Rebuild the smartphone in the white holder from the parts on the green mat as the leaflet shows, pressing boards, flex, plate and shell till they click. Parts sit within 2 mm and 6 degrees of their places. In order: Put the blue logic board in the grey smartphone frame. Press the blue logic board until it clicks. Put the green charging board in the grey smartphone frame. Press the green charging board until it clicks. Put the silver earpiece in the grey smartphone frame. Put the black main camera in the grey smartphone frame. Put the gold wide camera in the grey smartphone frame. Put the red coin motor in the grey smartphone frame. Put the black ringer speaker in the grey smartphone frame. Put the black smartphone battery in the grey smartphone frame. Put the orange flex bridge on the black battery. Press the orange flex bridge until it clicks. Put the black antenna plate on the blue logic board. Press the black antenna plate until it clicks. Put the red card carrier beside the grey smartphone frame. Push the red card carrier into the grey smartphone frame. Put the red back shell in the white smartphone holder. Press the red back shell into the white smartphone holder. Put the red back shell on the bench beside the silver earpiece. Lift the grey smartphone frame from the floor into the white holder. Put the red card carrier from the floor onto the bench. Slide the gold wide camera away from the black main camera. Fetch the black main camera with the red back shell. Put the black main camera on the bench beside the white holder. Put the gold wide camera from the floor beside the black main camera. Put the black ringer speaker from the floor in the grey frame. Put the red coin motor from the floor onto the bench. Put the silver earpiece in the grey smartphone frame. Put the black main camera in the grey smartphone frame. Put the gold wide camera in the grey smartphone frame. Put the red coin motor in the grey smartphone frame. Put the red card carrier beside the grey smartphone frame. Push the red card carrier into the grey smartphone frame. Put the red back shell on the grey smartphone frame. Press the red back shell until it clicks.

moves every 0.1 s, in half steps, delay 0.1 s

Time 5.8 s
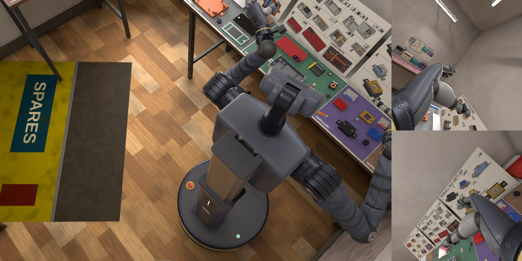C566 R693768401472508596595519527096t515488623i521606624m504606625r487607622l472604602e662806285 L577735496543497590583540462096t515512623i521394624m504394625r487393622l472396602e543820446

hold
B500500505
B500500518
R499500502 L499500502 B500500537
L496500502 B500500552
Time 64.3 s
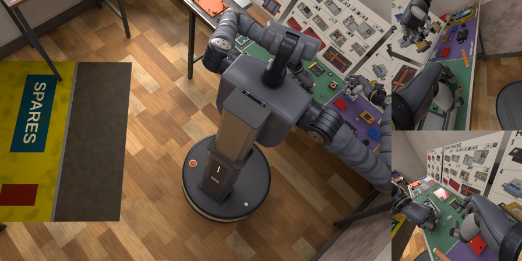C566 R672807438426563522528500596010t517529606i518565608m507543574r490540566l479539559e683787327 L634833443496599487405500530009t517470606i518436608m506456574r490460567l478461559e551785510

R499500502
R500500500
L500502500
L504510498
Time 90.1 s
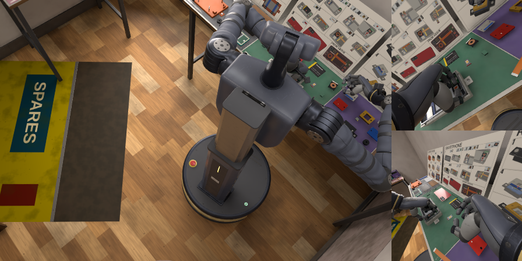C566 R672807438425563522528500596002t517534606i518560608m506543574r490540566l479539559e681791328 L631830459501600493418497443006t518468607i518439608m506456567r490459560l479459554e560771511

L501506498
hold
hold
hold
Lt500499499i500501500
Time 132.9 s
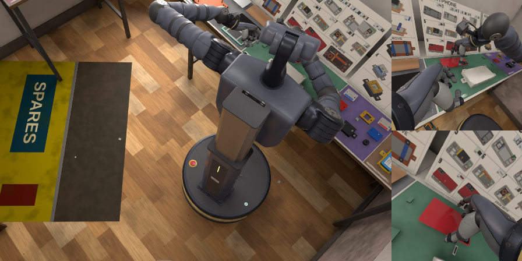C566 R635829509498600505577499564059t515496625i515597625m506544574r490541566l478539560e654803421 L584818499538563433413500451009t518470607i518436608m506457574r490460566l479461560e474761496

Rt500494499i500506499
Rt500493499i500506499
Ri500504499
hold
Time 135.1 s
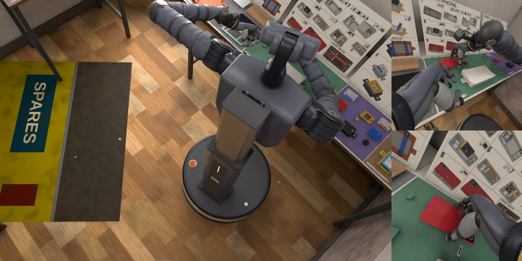C566 R635834509497600505578500563052t515500626i515591627m506544572r491541564l479539558e653804420 L584818499538563433413500451009t518470607i518436608m506457574r490460566l479461560e474761496

Rm500500497
Rm500500497r500500497l500500498
Rt500506500i500496500m500500497r500501497l500500498
hold
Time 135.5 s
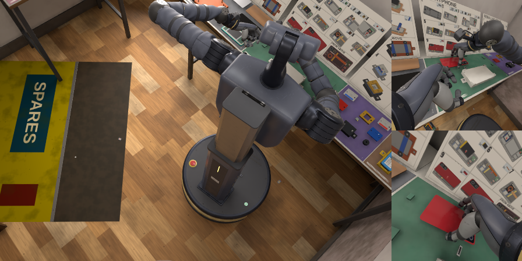C566 R635834509497600505578500563051t515501625i515590626m506544568r490541561l479540555e653804420 L584818499538563433413500451009t518470607i518436608m506457574r490460566l479461560e474761496

Rt500507500i500495500m500500497r500501497l500501498
Ri501494500m500500497l500501498
Rt500508500r500501498
Ri501493500m500501498l500501499
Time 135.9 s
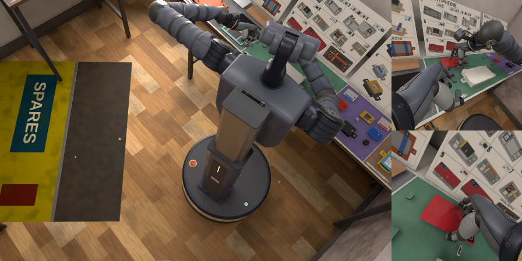C566 R635834509497600505578500563051t515501625i515590626m506544564r490542557l478541552e653804420 L584818499538563433413500451009t518470607i518436608m506457574r490460566l479461560e474761496

Rt500509500i500493500r499501499
hold
Rt500510500i500491500
R500494500
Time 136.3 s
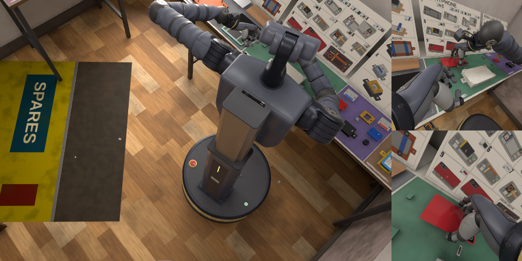C566 R635834509497600504578500563051t515502624i515590626m506545563r490543556l478542551e653804420 L584818499538563433413500451009t518470607i518436608m506457574r490460566l479461560e474761496

R500482500e510486506
R498472499500488500500e531472504
R498470496500470500500e545474492
R498476487500454500500e548486476
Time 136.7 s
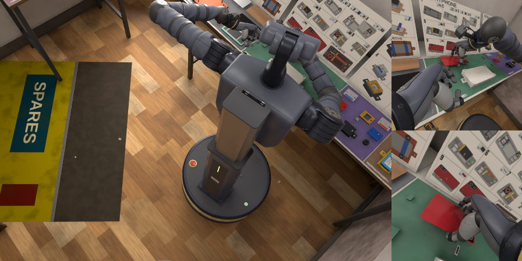C566 R635831509497600504576499566050t515502624i515590625m506545563r489543556l478542551e656801421 L584818499538563433413500451009t518470607i518436608m506457574r490460566l479461560e474761496

R495482482500442500500e549494466
R493484478502438501500e550492461
R493486475502436501500
R493490475500436500500
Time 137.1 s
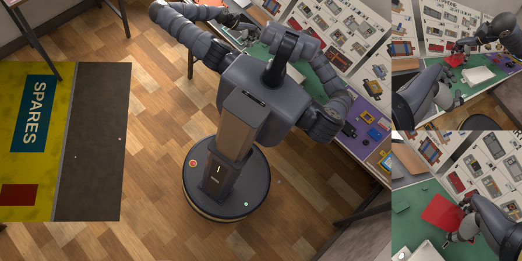C566 R634827505496600503544499590050t515502624i515590625m506545563r489543556l478542551e666799414 L584818499538563433413500451009t518470607i518436608m506457574r490460566l479461560e474761496

R491492474499436502500
R491494474499436502500
R491494474500438500500
R491494474502438501500
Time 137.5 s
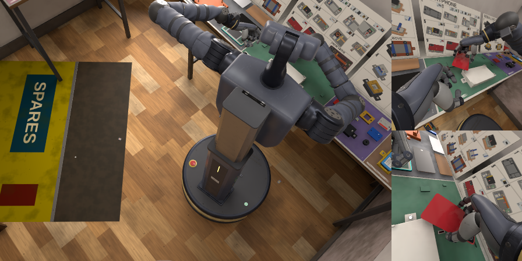C566 R632825500495600500498500600050t515502624i515590625m506545563r489543556l478542551e674796407 L584818499538563433413500451009t518470607i518436608m506457574r490460566l479461560e474761496

R491496474500436503500t500509501i500492501m500500501
R493496475499436502500
R493496475499438502500
R491498474500438500500i501490500
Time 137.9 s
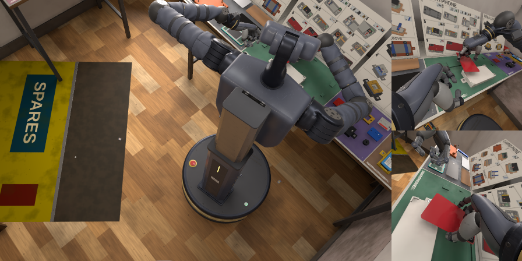C566 R630824494495600498453499588050t515502624i515590626m506545563r489543556l478542551e679793404 L584818499538563433413500451009t518470607i518436608m506457574r490460566l479461560e474761496

R490498472500436500500
R488496474500436500500m500500499
R490496475500436500500t501510500i500491500
R491498474498436499500
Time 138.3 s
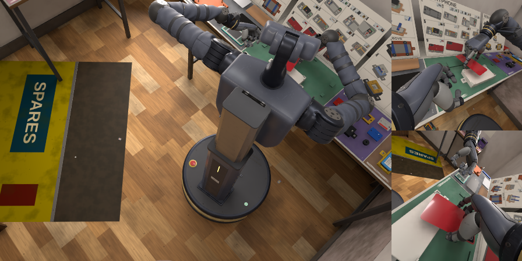C566 R628823488496600497418499557050t515502625i515589625m506545563r489543556l478542551e679790406 L584818499538563433413500451009t518470607i518436608m506457574r490460566l479461560e474761496

R491496474498436499500
R491496474500436500500
R490498472499436502500
R490500472497438500500
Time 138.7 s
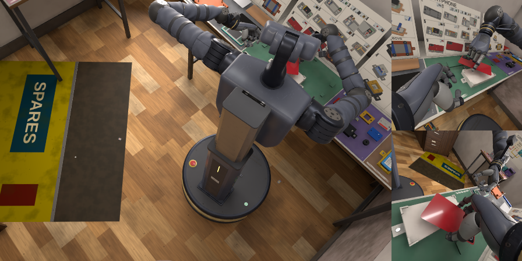C566 R626822482499600495401499513050t515502624i515590625m506545563r489543556l478542551e676788412 L584818499538563433413500451009t518470607i518436608m506457574r490460566l479461560e474761496

R490498472498438499500
R488498474500436500500t500509501i500492501m500500501e488470532
R490500475500436500500e496452531
R493504478500444500500t500508501e496454529
